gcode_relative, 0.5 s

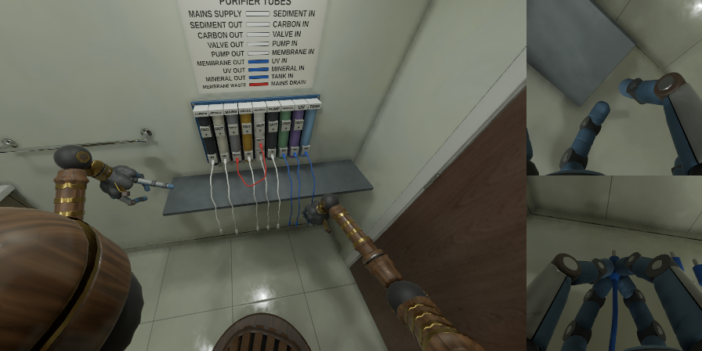R 753 -99 650, 24 17 -96, 16 96 21, 9, tips 0 -14 178, 15 0 178, 0 14 178, -14 0 178. L 470 671 979, 33 -13 -94, -91 -32 -27, 24, tips 0 22 179, 146 0 158, 0 -22 179, -146 0 157. Base. Head 15 44. Camera 114 24 1586, 69 19 -70, 26 -97 0

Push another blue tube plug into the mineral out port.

T1 G91 G1 X-20.0 Y-12.0 Z44.4 A-9.2 B-3.6 C12.2 S0.0
T1 M100 (thumb) 0.0 -0.2 0.9
